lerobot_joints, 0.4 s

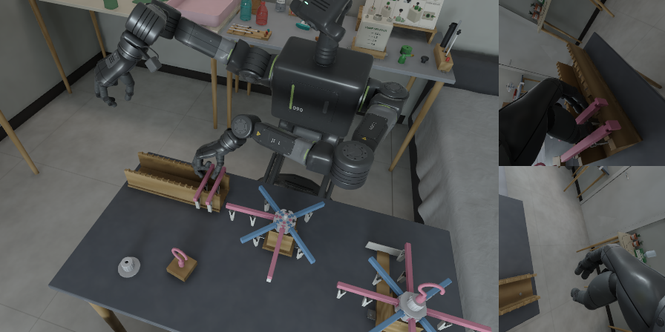R joints 157 63 -120 98 78 -105 55, 466 -458 340, -17 -16 -97, 77 -63 -4, 23, tips 15 28 125, 24 66 126, 6 66 125, -10 40 66, -22 39 60. L joints 100 -6 -93 95 57 -58 22, 410 -233 88, 34 4 -94, -12 99 0, 23, tips 15 -28 124, 23 -66 126, 6 -66 126, -10 -40 66, -21 -39 60. Torso joints 171. Base. Camera 1001 114 861, -64 -23 -73, -39 92 6
{"right_j1.pos": 157.2, "right_j2.pos": 63.0, "right_j3.pos": -119.5, "right_j4.pos": 97.6, "right_j5.pos": 78.1, "right_j6.pos": -104.8, "right_j7.pos": 55.4, "right_grip.pos": 24, "right_thumb_x.pos": 14.6, "right_thumb_y.pos": 27.6, "right_thumb_z.pos": 124.6, "right_index_x.pos": 23.6, "right_index_y.pos": 65.8, "right_index_z.pos": 125.6, "right_middle_x.pos": 6.5, "right_middle_y.pos": 65.8, "right_middle_z.pos": 125.2, "right_ring_x.pos": -10.1, "right_ring_y.pos": 40.1, "right_ring_z.pos": 65.9, "right_little_x.pos": -21.7, "right_little_y.pos": 39.4, "right_little_z.pos": 59.8, "left_j1.pos": 99.8, "left_j2.pos": -6.2, "left_j3.pos": -93.4, "left_j4.pos": 95.3, "left_j5.pos": 57.0, "left_j6.pos": -58.0, "left_j7.pos": 21.8, "left_grip.pos": 24, "left_thumb_x.pos": 15.0, "left_thumb_y.pos": -28.3, "left_thumb_z.pos": 124.4, "left_index_x.pos": 23.2, "left_index_y.pos": -65.9, "left_index_z.pos": 125.8, "left_middle_x.pos": 6.2, "left_middle_y.pos": -66.2, "left_middle_z.pos": 125.8, "left_ring_x.pos": -9.5, "left_ring_y.pos": -40.1, "left_ring_z.pos": 65.5, "left_little_x.pos": -21.4, "left_little_y.pos": -39.2, "left_little_z.pos": 59.5, "t1.pos": 170.5, "forward.pos": 0.0, "left.pos": 0.0, "turn_left.pos": 0.0}

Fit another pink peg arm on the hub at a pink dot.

{"right_j1.pos": 157.4, "right_j2.pos": 63.0, "right_j3.pos": -119.4, "right_j4.pos": 97.5, "right_j5.pos": 78.2, "right_j6.pos": -104.9, "right_j7.pos": 55.3, "right_grip.pos": 25, "right_thumb_x.pos": 14.7, "right_thumb_y.pos": 27.7, "right_thumb_z.pos": 124.6, "right_index_x.pos": 23.6, "right_index_y.pos": 66.2, "right_index_z.pos": 125.7, "right_middle_x.pos": 6.5, "right_middle_y.pos": 65.8, "right_middle_z.pos": 125.2, "right_ring_x.pos": -10.1, "right_ring_y.pos": 40.9, "right_ring_z.pos": 65.3, "right_little_x.pos": -21.5, "right_little_y.pos": 39.5, "right_little_z.pos": 59.8, "left_j1.pos": 99.9, "left_j2.pos": -6.2, "left_j3.pos": -93.2, "left_j4.pos": 95.4, "left_j5.pos": 57.0, "left_j6.pos": -58.2, "left_j7.pos": 21.8, "left_grip.pos": 17, "left_thumb_x.pos": 15.0, "left_thumb_y.pos": -33.3, "left_thumb_z.pos": 124.4, "left_index_x.pos": 23.2, "left_index_y.pos": -59.9, "left_index_z.pos": 125.8, "left_middle_x.pos": 6.2, "left_middle_y.pos": -60.2, "left_middle_z.pos": 125.8, "left_ring_x.pos": -9.5, "left_ring_y.pos": -39.8, "left_ring_z.pos": 65.5, "left_little_x.pos": -21.3, "left_little_y.pos": -38.7, "left_little_z.pos": 59.1, "t1.pos": 169.5, "forward.pos": 0.1, "left.pos": -0.2, "turn_left.pos": 0.0}
